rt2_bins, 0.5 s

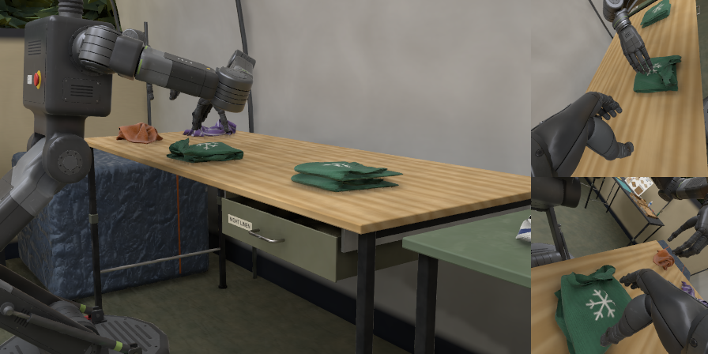R 441 -18 879, -1 0 -100, -48 88 0, 96, tips 15 -12 123, 21 105 125, 4 106 125, -13 107 122, -28 104 102. L 403 259 968, 0 -1 -100, -67 74 0, 60, tips 15 -10 124, 21 -84 126, 4 -84 125, -12 -84 121, -27 -87 109. Base. Camera -466 -1696 1062, 54 82 -18, 83 -55 0

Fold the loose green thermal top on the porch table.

0 131 135 99 127 128 149 0 128 128 128 128 128 128 128 128 128 128 128 128 128 128 128 128 128 128 128 128 128 96 128 128 128 128 128 128 128 128 128 128 128 128 128 128 128 128 128 128
